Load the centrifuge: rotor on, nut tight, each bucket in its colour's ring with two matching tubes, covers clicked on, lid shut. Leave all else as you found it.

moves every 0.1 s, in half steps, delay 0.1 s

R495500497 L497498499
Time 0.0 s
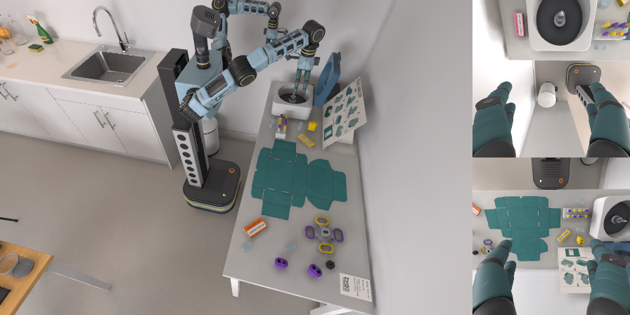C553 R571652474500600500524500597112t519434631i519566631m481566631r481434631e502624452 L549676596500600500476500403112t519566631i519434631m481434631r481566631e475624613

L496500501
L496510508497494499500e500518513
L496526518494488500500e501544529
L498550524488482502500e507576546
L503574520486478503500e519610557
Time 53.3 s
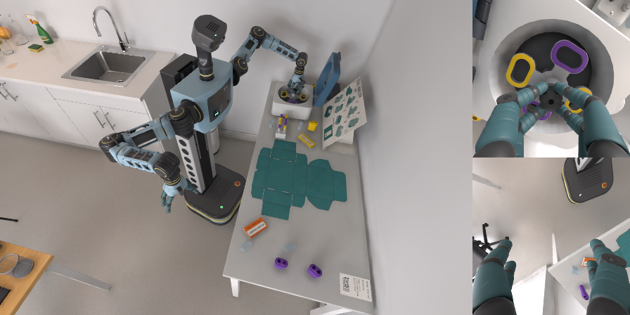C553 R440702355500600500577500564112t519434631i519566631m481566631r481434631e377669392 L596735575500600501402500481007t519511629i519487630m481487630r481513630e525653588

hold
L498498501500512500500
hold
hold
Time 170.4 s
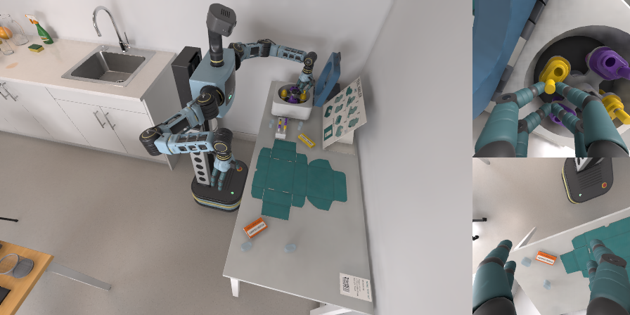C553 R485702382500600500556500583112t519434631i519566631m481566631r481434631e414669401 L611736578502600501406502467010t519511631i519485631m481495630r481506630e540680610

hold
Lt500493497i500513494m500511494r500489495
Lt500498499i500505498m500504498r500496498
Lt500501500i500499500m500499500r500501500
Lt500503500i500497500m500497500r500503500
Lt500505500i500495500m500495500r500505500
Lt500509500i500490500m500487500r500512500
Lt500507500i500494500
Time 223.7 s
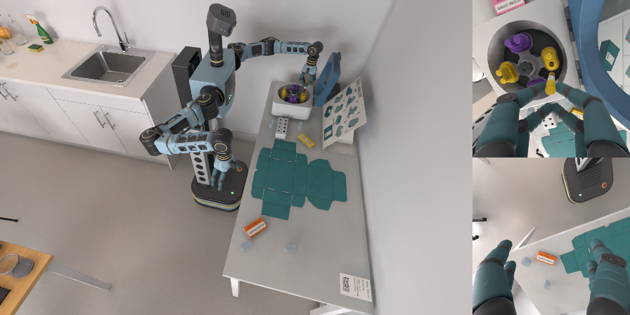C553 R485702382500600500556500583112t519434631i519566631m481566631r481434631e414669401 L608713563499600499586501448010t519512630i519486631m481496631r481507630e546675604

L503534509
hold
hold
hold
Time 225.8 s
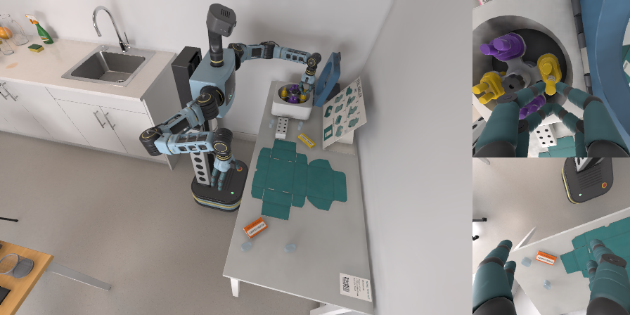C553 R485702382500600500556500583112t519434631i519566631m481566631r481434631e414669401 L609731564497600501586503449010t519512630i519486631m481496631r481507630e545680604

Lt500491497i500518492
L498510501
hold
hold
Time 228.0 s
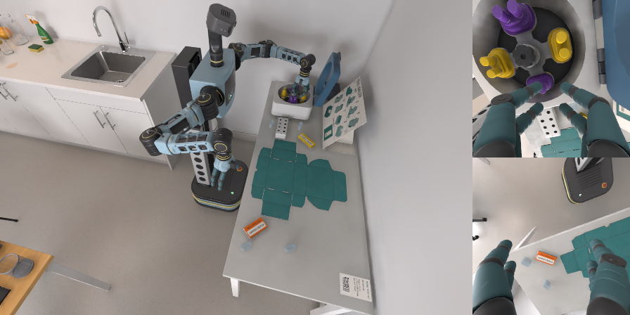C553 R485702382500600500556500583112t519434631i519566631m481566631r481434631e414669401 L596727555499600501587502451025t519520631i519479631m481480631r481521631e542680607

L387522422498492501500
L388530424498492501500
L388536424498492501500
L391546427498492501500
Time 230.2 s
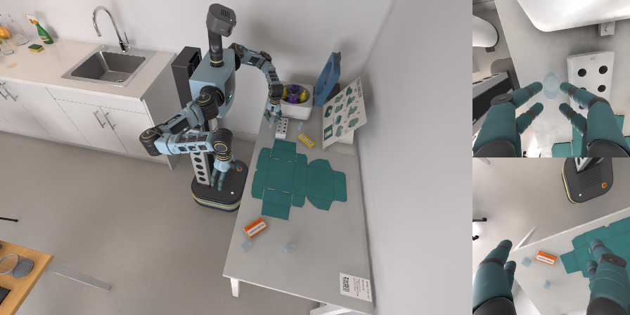C553 R485702382500600500556500583112t519434631i519566631m481566631r481434631e414669400 L555754526500600500593500462025t519520631i519479631m481480631r481521631e540696601

L502534506
L502546506
L499546504
L499532503
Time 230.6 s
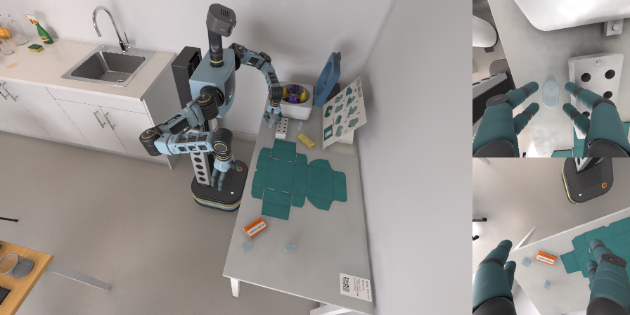C553 R485702382500600500556500583112t519434631i519566631m481566631r481434631e414669400 L555759526500600500593500462037t519527631i519473631m481473631r481527631e539697601

Li500499500
Lt500504501
Lt500505501
Lt500506501
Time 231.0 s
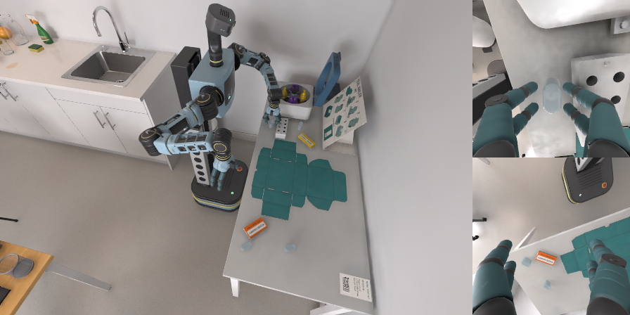C553 R484702382500600500556500583112t519434631i519566631m481566631r481434631e414669401 L555762526501600500593499462036t519524630i519472631m481472631r481528631e538698601

Lt500507502
Lt500508502
hold
Lt500508501
Lt500508501
Lt500509501
Lt500491501i500511500m500511500r500490501
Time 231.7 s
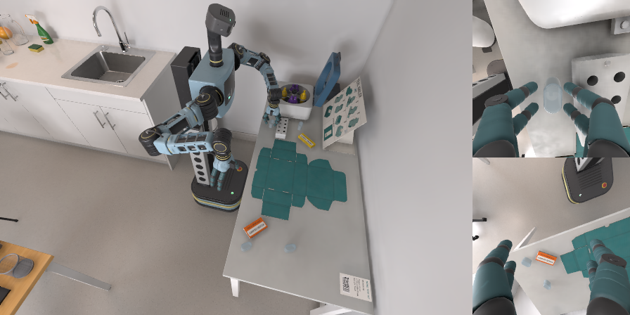C553 R484702382500600500556500583112t519434631i519566631m481566631r481434631e414669401 L555761527501600500593499462037t519526631i519472631m481472631r481528631e538698601

Lt500489500i500512500m500512500r500489500
Li500512500m500512500r500488500
Lt500496498i500506498m500506498r500494498
Lt500493496i500514494m500513494r500487495
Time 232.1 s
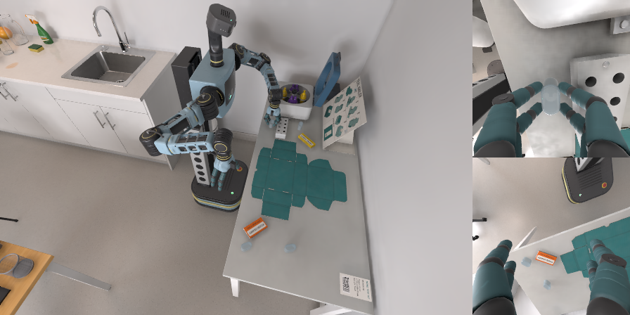C553 R485702382500600500556500583112t519434631i519566631m481566631r481434631e414669400 L556762526501600500593500462021t519518631i519480632m481480632r481520632e538698601

Lt500487494i500522490m500521490r500479491
L499490503t500486495i500523490m500522491r500478491
L499468503
L502444506500504500500
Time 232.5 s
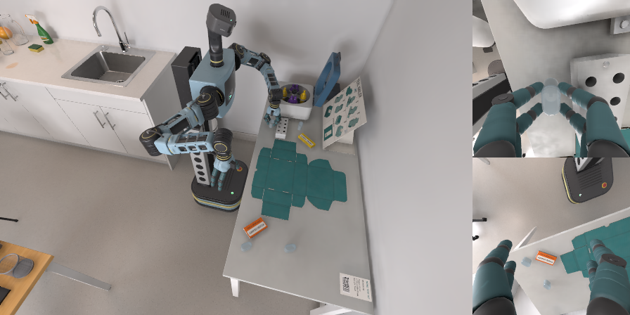C553 R485702382500600500556500583112t519434631i519566631m481566631r481434631e414669400 L555761527500600500593500462019t519517630i519482631m481481630r481519631e538698601

L506426513500512500500m500521491
L514416523500524500500
L520408533500536500500
L527404544500544500500
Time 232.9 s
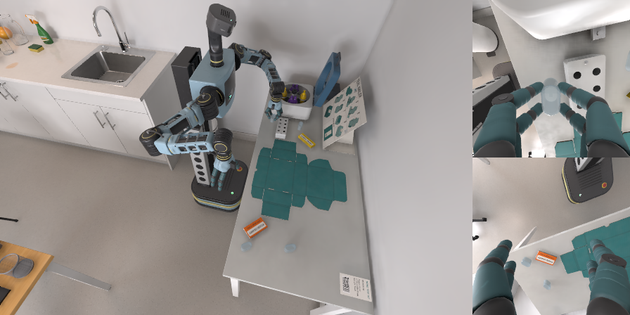C553 R485702382500600500556500583112t519434631i519566631m481566631r481434631e414669400 L557749529500600500589499455019t519517630i519482631m481481630r481519631e539694603

L531402549500548500500
L536408555500550500500
L541422566500550500500
L549438576500550500500
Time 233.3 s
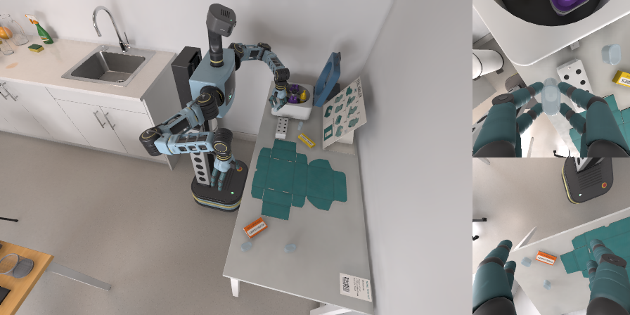C553 R485702382500600500556500583112t519434631i519566631m481566631r481434631e414669400 L563734537501600499573499432019t519517630i519482631m481481630r481519631e539685609

L555454587500550500500
L559464592500550500500
L561470593500550500500
L562474595500550500500
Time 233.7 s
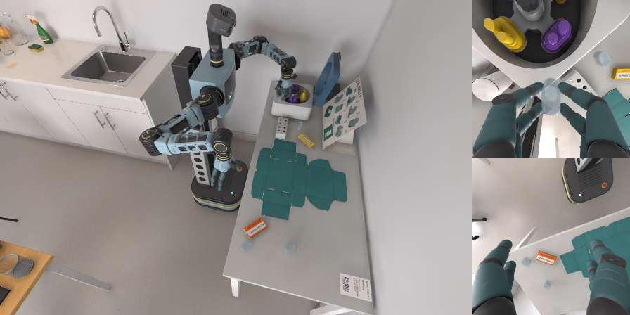C553 R485702382500600500556500583112t519434631i519566631m481566631r481434631e414669400 L572726551500600499551499414019t519517630i519482631m481481630r481519631e533677616

L562478595499550498500
L562484595499550498500
L562488597501550497500
L562492597501550497500
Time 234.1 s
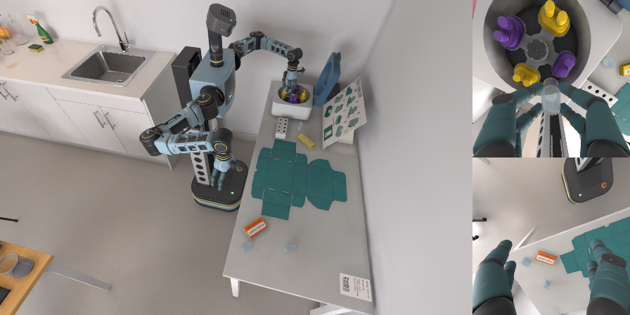C553 R485702382500600500556500583112t519434631i519566631m481566631r481434631e414669400 L582723566500600498525498403019t519517630i519482631m481481630r481519631e528673620

L562496597501550497500
L562498595501550497500
L561498593501548497500
L553502581501542497500
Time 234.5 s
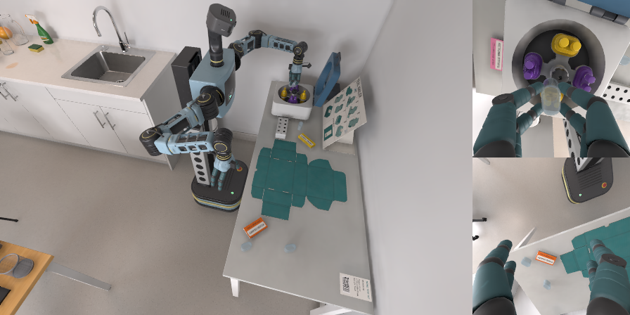C553 R485702382500600500556500583112t519434631i519566631m481566631r481434631e414669401 L593722582500600498496498400019t519517630i519482631m481481630r481519631e527671621

L538510561502532499500
L523514537502520499500
hold
hold
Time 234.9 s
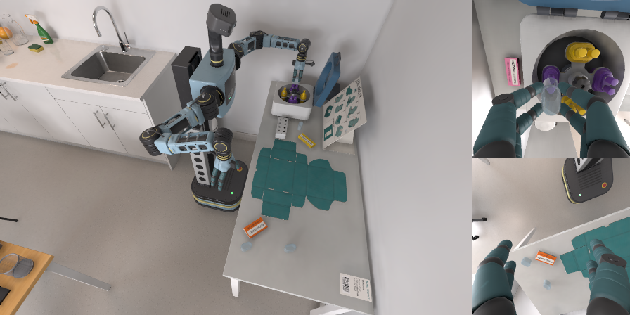C553 R485702382500600500556500583112t519434631i519566631m481566631r481434631e414669401 L600723592499600498479498402019t519517630i519482631m481481630r481519631e528672620

L499500503
Lt499488495r500478490
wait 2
L499506496499506498500
L497514492501510497500
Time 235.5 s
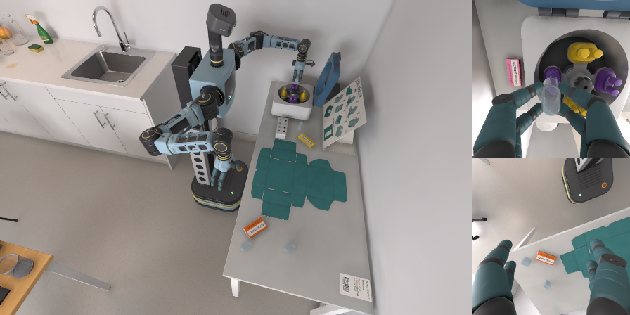C553 R485702382500600500556500583112t519434631i519566631m481566631r481434631e414669400 L600724592500600499478499402019t518517630i519482631m481481630r481518631e529672620

L497520492501512497500
L498520494
L497522499500506500500
L497524499
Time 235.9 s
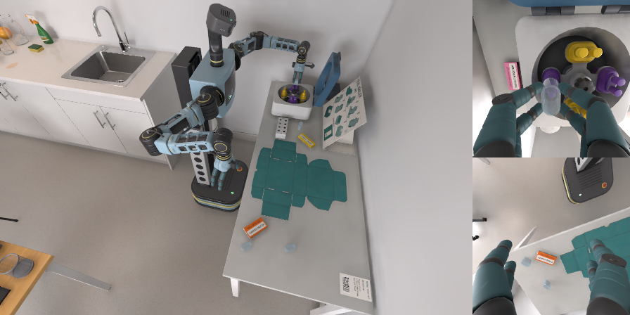C553 R485702382500600500556500583112t519434631i519566631m481566631r481434631e414669400 L600727591501600499473499404019t518517630i519482631m481481630r481518631e529673620

L498526501
L498526501
L498526501
L498524501
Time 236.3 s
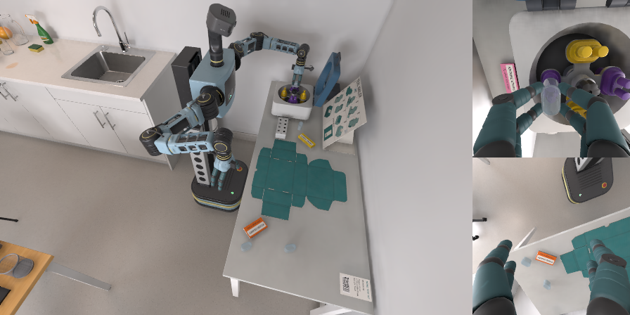C553 R485702382500600500556500583112t519434631i519566631m481566631r481434631e414669400 L600731591500600499472499404019t518517630i519482631m481481630r481518631e529674620

L496516501
L498508501
hold
hold
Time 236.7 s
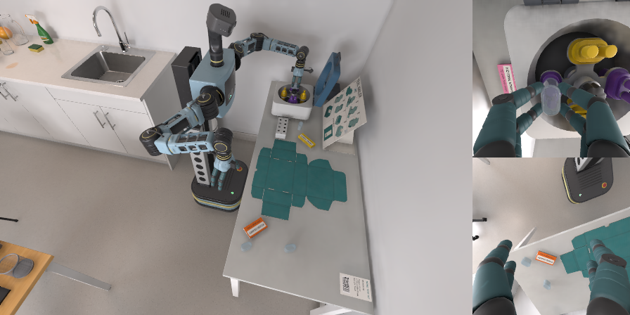C553 R485702382500600500556500583112t519434631i519566631m481566631r481434631e414669400 L600734591500600499472499404019t518517630i519482631m481481630r481518631e529675620

hold
hold
L497500499
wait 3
L497508499t500485494i500527487m500526488r500474487
L497516499t500475488i500539475m500539476r500461475
L497524499t500472485i500543469m500543470r500457469
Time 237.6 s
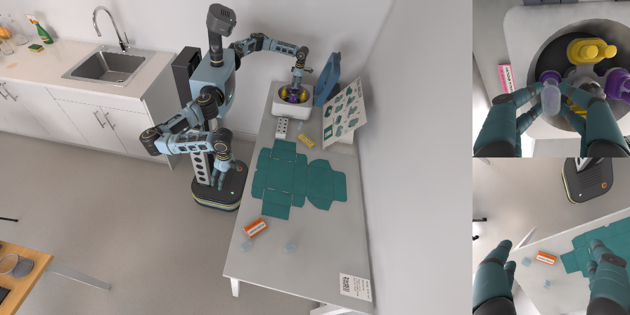C553 R485702382500600500556500583112t519434631i519566631m481566631r481434631e414669400 L600734591501600499472499404019t518517630i519482631m481481630r481518630e529675620

L498530501i500543469
L498530501m500543469
Lt499472484i500543470m500543470r500458471
hold
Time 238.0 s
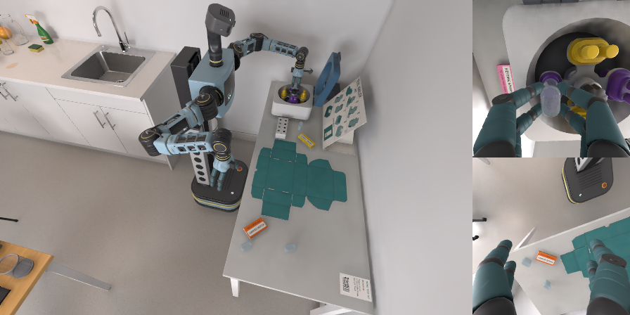C553 R484702381501600500556500583112t519434631i519566631m481566631r481434631e414669401 L600735591501600499472500404017t519515629i519482630m481482630r481517630e529675620

L498526501
L498516501
L498504501
L498494501
L498486501
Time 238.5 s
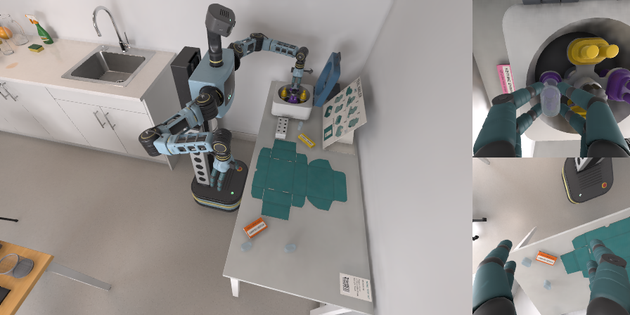C553 R484702382500600500556500583112t519434631i519566631m481566631r481434631e414669401 L600735591501600500472500404017t519515629i519482630m481482630r481517630e529675620

L498484501
hold
hold
hold
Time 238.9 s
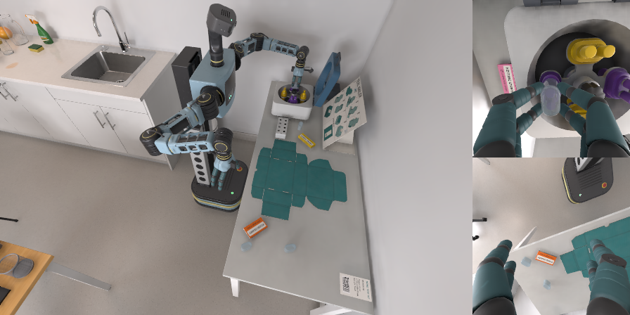C553 R485702382500600500556500583112t519434631i519566631m481566631r481434631e414669400 L600733591500600499472499404017t519515629i519482630m481482630r481518630e529674620

hold
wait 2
L497506499
L497514499
hold
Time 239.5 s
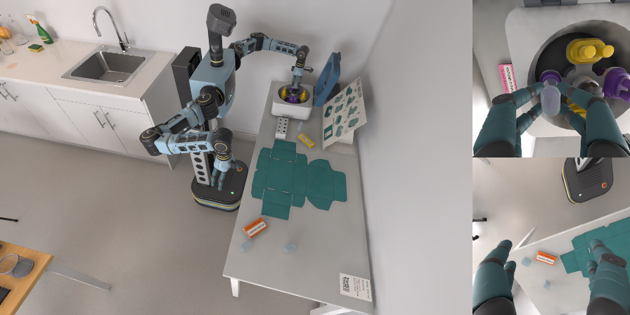C553 R485702382500600500556500583112t519434631i519566631m481566631r481434631e414669400 L600733591500600499472499404017t519515629i519482630m481482630r481518630e529674620

hold
L498502501
hold
hold
Lt499478489i500535480m500535480r500466480
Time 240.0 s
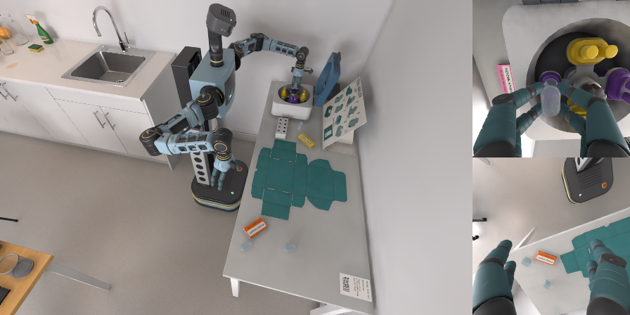C553 R485702382500600500556500583112t519434631i519566631m481566631r481434631e414669400 L600735591500600499472499404017t519516629i519482630m481482630r481518630e529675620

Lt500492497i500513495m500513495r500487495
Lt500501500i500499500m500499500r500501500
Lt500503500i500497500m500497500r500503500
Lt500504500i500496500m500495500r500505500
Lt500507500i500495500m500494500r500506500
Lt499508501i500495500r500506500
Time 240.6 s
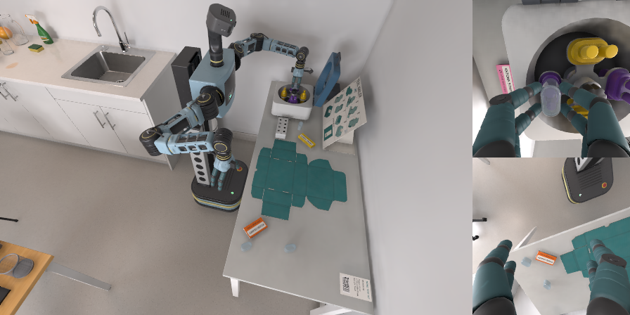C553 R485702382500600500556500583112t519434631i519566631m481566631r481434631e414669400 L600735591500600499472499404025t519520630i519478631m481477630r481522630e529675620

Lt499505501m500498500r500503500
L498494501r500501500
L498476501r500500501
L497456497m500500501
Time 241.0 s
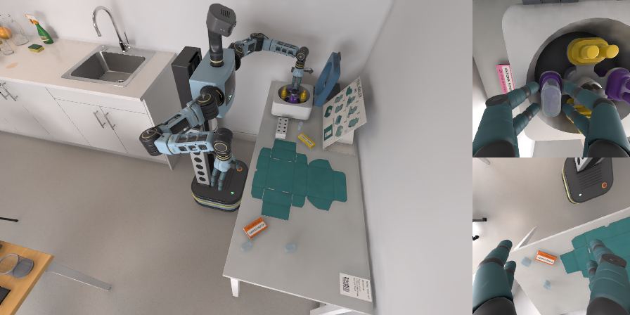C553 R485702382500600500556500583112t519434631i519566631m481566631r481434631e414669400 L600735591500600499472499404036t518526631i519474631m481474631r481526630e529675620

L497448486499506498500e503482501
L495452474500516500500
L495468455500530500500
L494484439500540500500
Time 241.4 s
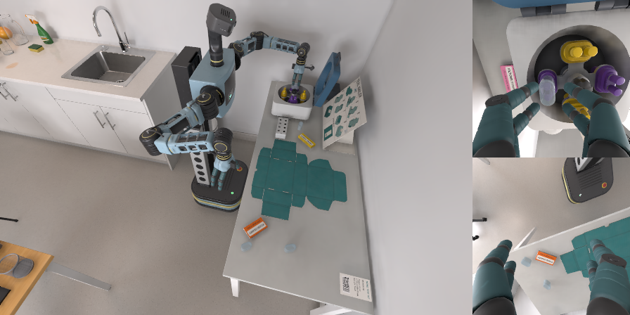C553 R485702382500600500556500583112t519434631i519566631m481566631r481434631e414669401 L600727588501600499467499406036t518526631i519474631m481474631r481526631e529673620

L494496426500546500500
L493500422500548500500
L493502422500548500500
L493502422500548500500
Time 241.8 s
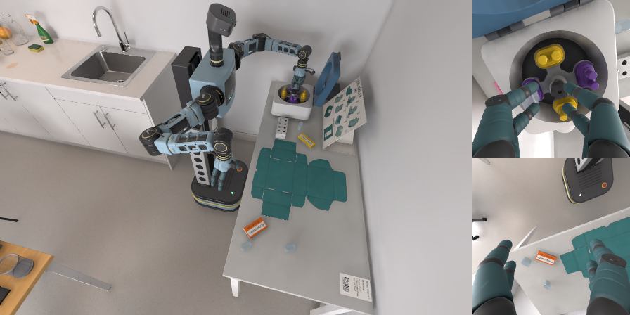C553 R485702382500600500556500583112t519434631i519566631m481566631r481434631e414669401 L599726577501600499444500417036t518526631i519474631m481474631r481526631e533674617

L493502422500548500500
L493502422500550500500
L493504422500550500500
L493504422498550501500
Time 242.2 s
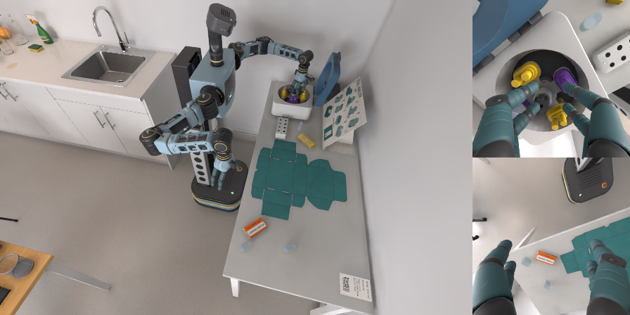C553 R485702382500600500556500583112t519434631i519566631m481566631r481434631e414669401 L598727563500600500423500436036t518526631i519474631m481474631r481526631e538677612

L495506423498548501500
L495510423499548498500
L497514423499548498500
L498516425499548498500
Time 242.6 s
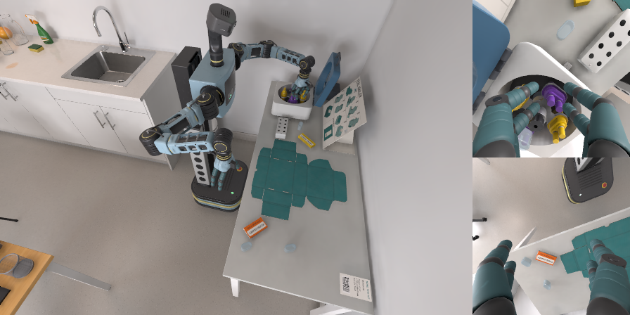C553 R485702382500600500556500583112t519434631i519566631m481566631r481434631e414669401 L598728550500600499408500461036t518526631i519474631m481474631r481526631e543680606

L498520427500550500500
L498522427500550500500
L501526428500550500500
L503528429500548500500
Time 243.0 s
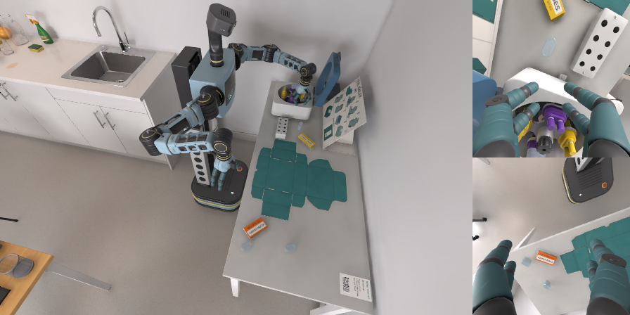C553 R485702382500600500556500583112t519434631i519566631m481566631r481434631e414669401 L598732538500600500401500488036t518526631i519474631m481474631r481526631e548682598

L507534432500548500500
L510538437499548498500
L515542444499548498500
L516546452497544499500
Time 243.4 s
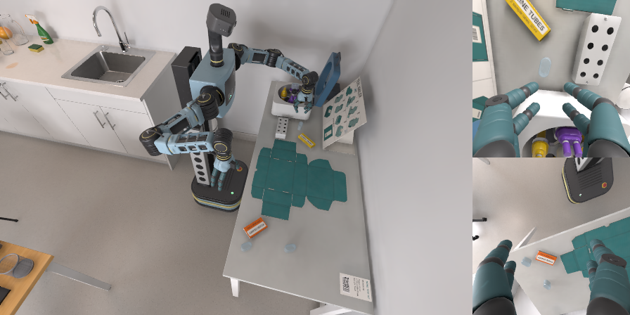C553 R485702382500600500556500583112t519434631i519566631m481566631r481434631e414669401 L599738526500600500401500516036t518526631i519474631m481474631r481526631e553685588

L514556466499534498500
L509566476499520498500
L504566488
L501558497
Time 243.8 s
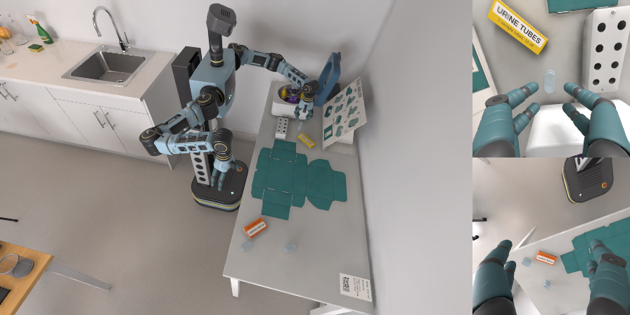C553 R485702382500600500556500583112t519434631i519566631m481566631r481434631e414669401 L602747520500600500406500534036t518526631i519474631m481474631r481526631e555687581

L498538501
hold
hold
hold
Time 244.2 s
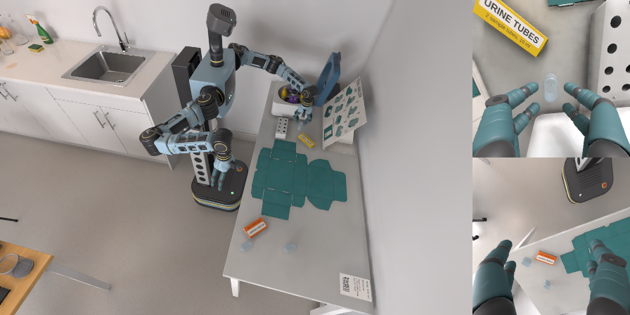C553 R485702382500600500556500583112t519434631i519566631m481566631r481434631e414669401 L602754520500600500406500534036t518526631i519474631m481474631r481526631e554690579

L499500503
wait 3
L499498503
hold
hold
L501516504500502500500t500502501i500498501m500498500r500502500
L502534506
L502546506501502502500
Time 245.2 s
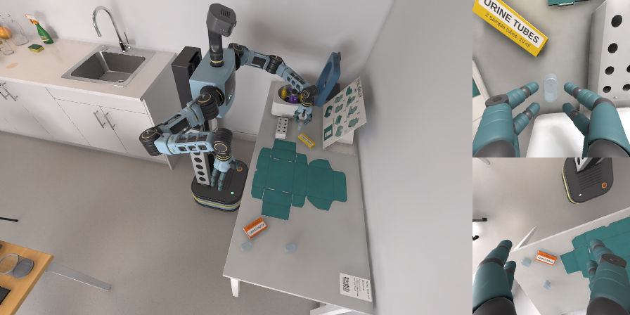C553 R485702382500600500556500583112t519434631i519566631m481566631r481434631e414669401 L602754520500600500406500535037t518526631i519474631m481474631r481526631e554690579

L499544504t500501500
L499530503
hold
L499504503
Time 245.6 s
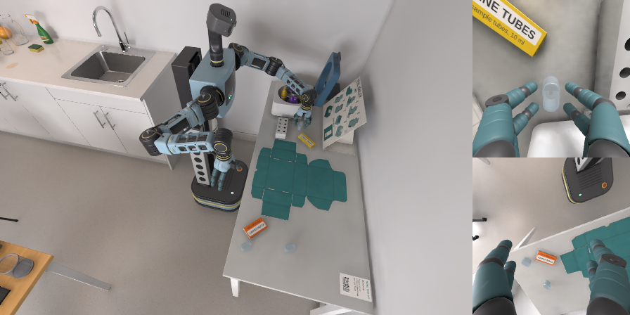C553 R485702382500600500556500583112t519434631i519566631m481566631r481434631e414669401 L602761521499600500406499535040t518528631i519472632m481472631r481528631e553693578

hold
hold
Lt500493500i500507500m500507500r500494500
Lt500487500i500513500m500513500r500488500
Lt500487500i500513500r500488500
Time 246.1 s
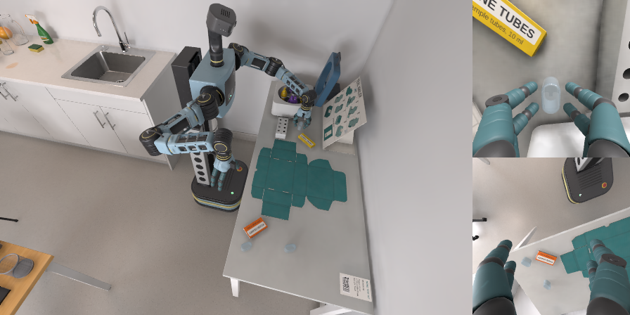C553 R485702382500600500556500583112t519434631i519566631m481566631r481434631e414669401 L602762521499600500406499535038t518527631i519473632m481473631r481527631e553693578

Lt500496499i500507498m500507498r500493498
Lt500493496i500514494m500513494r500487495
Lt500487494i500522490m500521490r500480491
L498496501t500485494i500522490m500522491r500479491
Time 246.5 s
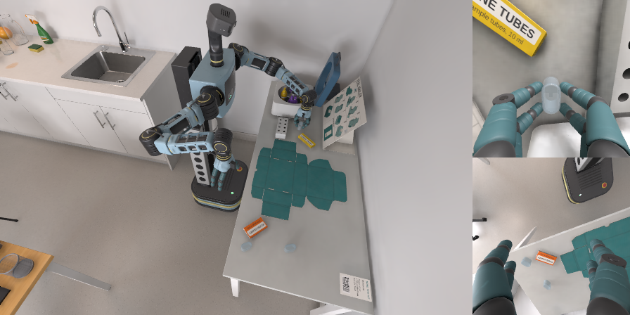C553 R485702382500600500556500583112t519434631i519566631m481566631r481434631e414669401 L602762521499600500406499535022t518519631i519481631m481481631r481519631e553693578

L498478501t500488496i500518493m500517493r500482493
L498454501t500491497i500515495m500513495r500486495
L499432503
L497422503
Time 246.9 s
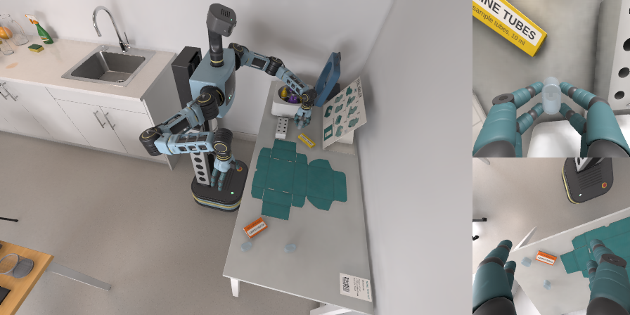C553 R485702382500600500556500583112t519434631i519566631m481566631r481434631e414669401 L602759520499600500406499535021t519519630i519481631m481482630r481519631e554692578

L496418508t500489496i500518493m500516494r500483493
L495422510500496500500t500488496i500520492m500518493r500481493
L494434515500484500500t500486495i500522490m500520491r500479491
L493450517500470500500
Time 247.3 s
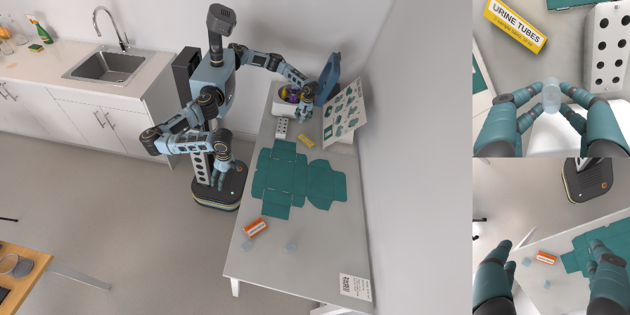C553 R485702382500600500556500583112t519434631i519566631m481566631r481434631e414669401 L602746521500600500406500535021t519518630i519481631m481482630r481518631e555687581

L491460522500460500500
L487464525498454501500t499491497i500515494m500513495r500486495
L487464530498452501500
L487466530500450500500
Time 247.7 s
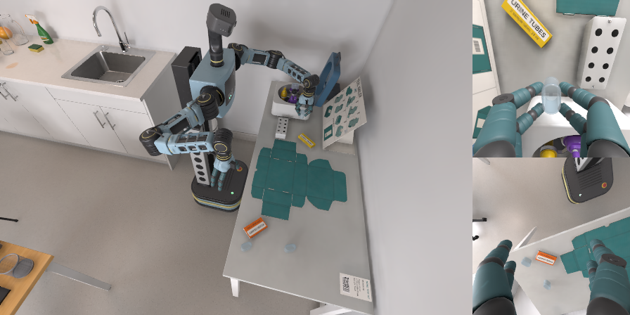C553 R485702382500600500556500583112t519434631i519566631m481566631r481434631e414669401 L601738524500600500401500516021t519518630i519481631m481483630r481518631e554685585

L488466532501452502500
L486468534501452502500
L487470536500452500500
L487472536500452500500
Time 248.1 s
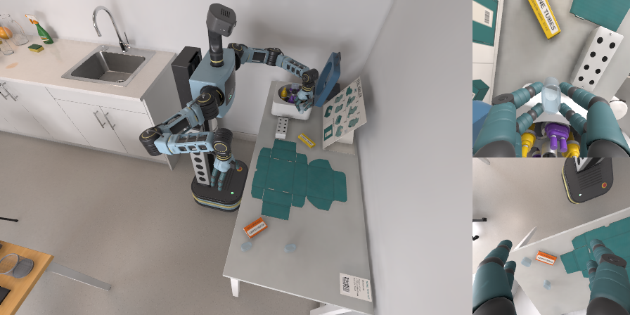C553 R485702382500600500556500583112t519434631i519566631m481566631r481434631e414669401 L599733529500600499401500488021t518518630i519481631m481482630r481518631e552683590

L488474538500452500500
L488476540500452500500
L489478542500450500500
L489480542501450502500
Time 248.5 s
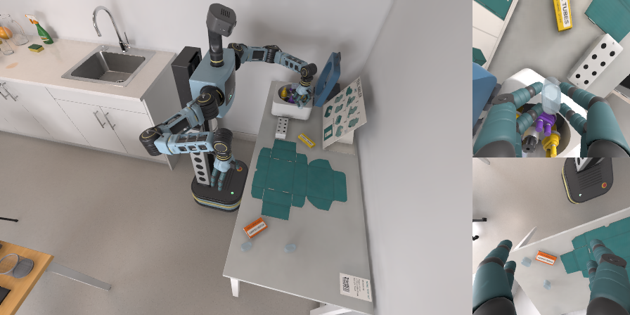C553 R485702382500600500556500583112t519434631i519566631m481566631r481434631e414669401 L597728535500600499408500461021t518518630i519481631m481482630r481518631e550682596

L489480542499452503500
L489482542498452501500
L490484546500452500500
L490484546500452500500
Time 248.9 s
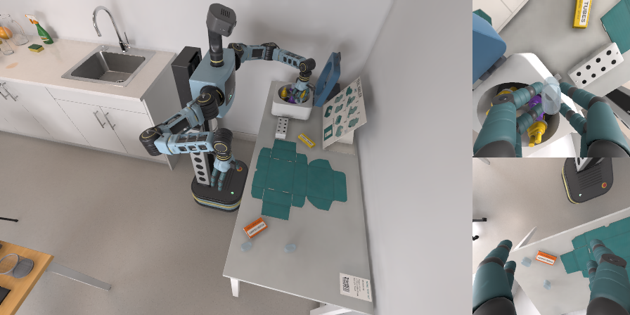C553 R485702382500600500556500583112t519434631i519566631m481566631r481434631e414669401 L595725542500600499423499437021t518518630i519481631m481482630r481518631e547680601

L490486546501452502500
L489488544501452502500
L490492546500452500500
L488494546500452500500
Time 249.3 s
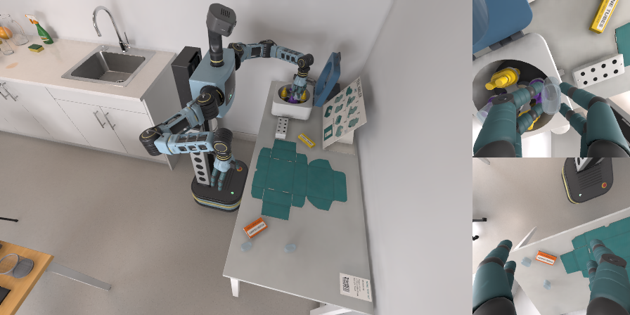C553 R485702382500600500556500583112t519434631i519566631m481566631r481434631e414669401 L594723549500600499443499418021t518518630i519481631m481482630r481518631e543679606

L488496544500452500500
L489498542501456502500
L492506532501466502500
L495512523501478502500
